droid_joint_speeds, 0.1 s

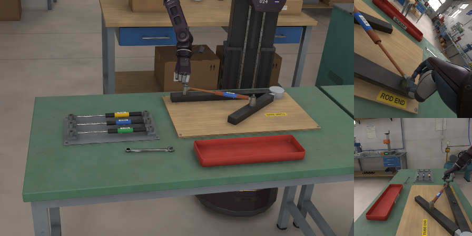R joints 78 78 -122 97 -151 22 -108, 432 -408 68, 0 0 -100, 100 -8 0, 3, tips 15 28 90, 15 50 91, 6 38 53, -9 35 48, -18 34 43. Torso joints 810. Base. Camera 2115 -644 843, -87 11 -48, 9 99 6

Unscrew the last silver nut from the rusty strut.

[-0.43, -0.26, 0.57, 0.36, -0.13, 1.85, 1.84, 0.88, 0.000, -0.023, 0.006, -0.005, 0.023, 0.002, 0.000, 0.000, 0.000, 0.000, 0.000, 0.000, 0.000, 0.000, 0.000, 0.000, 0.000, 0.000, 0.00]
